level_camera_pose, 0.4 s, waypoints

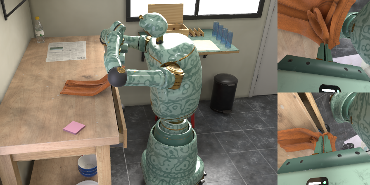R -112 713 1610, 0 100 -9, 100 -1 -4, 6. L -122 712 1471, 1 100 9, 100 -1 -4, 2. Base. Camera 1737, 1 49 87, 100 -1 0
R472678653500600491600499496006 L470678618501600509600499496002 B500500500

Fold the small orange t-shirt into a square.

R470676653500600491600499496007 L467676618501600508600499498000
